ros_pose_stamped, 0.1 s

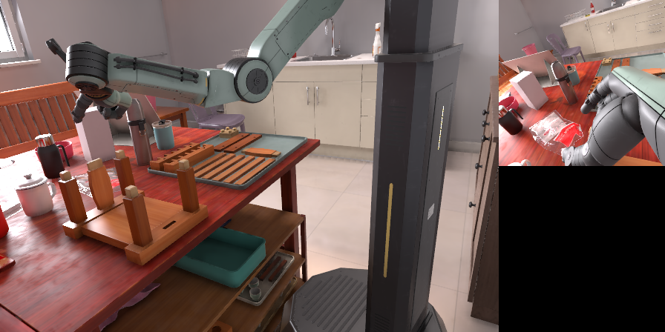R 485 544 309, 77 18 -61, 23 -97 0, 40, tips 19 16 148, 19 97 150, 8 52 89, -13 48 80. Base. Camera -407 902 469, 65 -66 -36, -73 -68 -9
pose: {position: {x: 0.4849, y: 0.5439, z: 0.3086}, orientation: {x: -0.890, y: -0.103, z: -0.440, w: 0.050}}
gripper: {position: 0.0397}
thumb: {thumb_x: 0.0191, thumb_y: 0.0158, thumb_z: 0.1484}
index: {index_x: 0.0192, index_y: 0.0968, index_z: 0.1497}
middle: {middle_x: 0.0080, middle_y: 0.0524, middle_z: 0.0892}
ring: {ring_x: -0.0134, ring_y: 0.0484, ring_z: 0.0797}
base: {forward: 0.0000, left: 0.0000, turn_left: 0.000}

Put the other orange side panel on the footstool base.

pose: {position: {x: 0.4851, y: 0.5233, z: 0.3072}, orientation: {x: -0.900, y: -0.166, z: -0.402, w: 0.040}}
gripper: {position: 0.0427}
thumb: {thumb_x: 0.0192, thumb_y: 0.0136, thumb_z: 0.1484}
index: {index_x: 0.0197, index_y: 0.0986, index_z: 0.1497}
middle: {middle_x: 0.0080, middle_y: 0.0524, middle_z: 0.0894}
ring: {ring_x: -0.0134, ring_y: 0.0484, ring_z: 0.0798}
base: {forward: -0.0002, left: 0.0000, turn_left: 0.000}
